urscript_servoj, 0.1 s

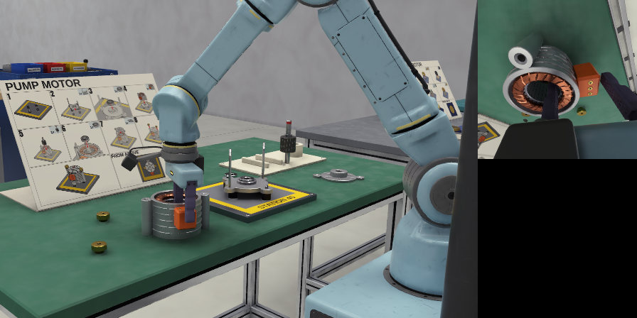R joints -37 28 -7 111 -6 47 129, 456 247 59, 0 1 -100, -91 41 0, 61. Torso joints 482. Camera -304 899 382, 66 -71 -23, -73 -69 2
servoj([-0.6440, 0.4957, -0.1195, 1.9430, -0.1070, 0.8152, 2.2432])
rq_move(40)
set_torso([0.482])

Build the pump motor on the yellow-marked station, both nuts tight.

servoj([-0.6436, 0.5259, -0.1163, 1.9598, -0.0828, 0.7600, 2.2528])
rq_move(50)
